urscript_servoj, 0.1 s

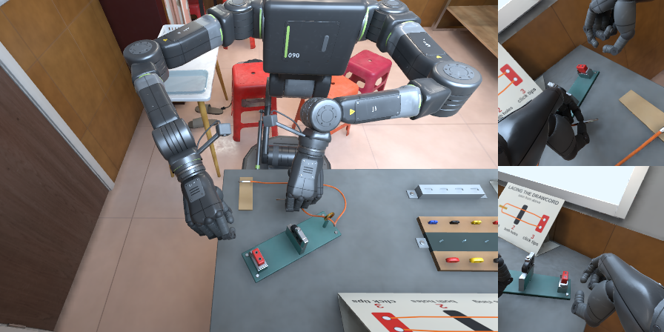R joints 95 45 -87 79 93 -28 19, 688 -163 82, 20 47 -86, 91 24 35, 6, tips 17 32 106, 18 62 108, 6 43 74, -10 40 66, -22 39 60. L joints 98 15 -90 89 54 -72 79, 586 -44 35, 3 -13 -99, -100 6 -3, 0, tips 18 -36 106, 19 -52 108, 7 -43 70, -10 -40 62, -21 -39 56. Torso joints 201. Base. Camera 903 -95 593, -60 -8 -80, -10 99 -2
servoj([1.6497, 0.7905, -1.5261, 1.3750, 1.6249, -0.4925, 0.3361]) # right
rq_move(239) # right
set_thumb([0.017, 0.032, 0.106]) # right
set_index([0.018, 0.062, 0.108]) # right
set_middle([0.006, 0.043, 0.074]) # right
set_ring([-0.010, 0.040, 0.066]) # right
set_little([-0.022, 0.039, 0.060]) # right
servoj([1.7063, 0.2612, -1.5714, 1.5476, 0.9399, -1.2572, 1.3728]) # left
rq_move(255) # left
set_thumb([0.018, -0.036, 0.106]) # left
set_index([0.019, -0.052, 0.108]) # left
set_middle([0.007, -0.043, 0.070]) # left
set_ring([-0.010, -0.040, 0.062]) # left
set_little([-0.021, -0.039, 0.056]) # left
set_torso([0.201])
set_base([0.000, 0.000, 0.0000])

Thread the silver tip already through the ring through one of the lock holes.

rq_move(238) # right
set_thumb([0.017, 0.031, 0.106]) # right
set_middle([0.006, 0.044, 0.074]) # right
set_little([-0.021, 0.039, 0.059]) # right
servoj([1.7282, 0.2427, -1.5534, 1.5119, 0.9493, -1.3726, 1.4833]) # left
set_thumb([0.018, -0.042, 0.103]) # left
set_index([0.020, -0.046, 0.104]) # left
set_middle([0.007, -0.043, 0.068]) # left
set_ring([-0.010, -0.040, 0.060]) # left
set_little([-0.021, -0.040, 0.055]) # left
